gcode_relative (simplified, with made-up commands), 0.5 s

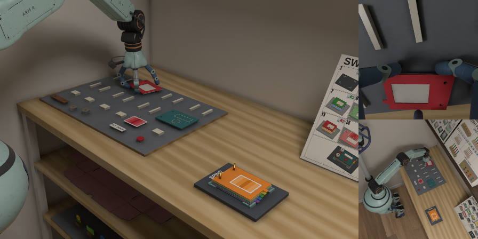R 614 197 19, 6 -2 -100, 62 78 2, 92, tips 0 -36 137, 32 18 138, -77 45 143. Base. Camera -264 -878 580, 64 62 -44, 70 -71 2

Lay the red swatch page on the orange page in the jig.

G91 G1 X-0.2 Y0.1 Z-3.5 A0.0 B0.0 C0.0 S85.7
M100 (middle) 8.0 -5.1 3.1
